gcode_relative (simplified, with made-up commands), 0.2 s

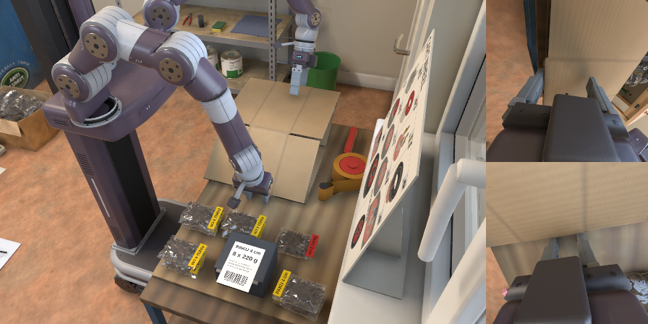R 458 -106 31, 0 31 -95, 100 -1 0, 39. L 461 292 136, 0 -43 -90, -1 -90 43, 83. Base. Camera 743 -815 896, -30 66 -69, 93 36 -6

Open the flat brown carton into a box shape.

T1 G91 G1 X2.1 Y15.8 Z0.5 A0.3 B0.0 C-0.1 S39.0
T2 G91 G1 X2.2 Y3.3 Z24.5 A-3.7 B-0.1 C0.0 S79.1
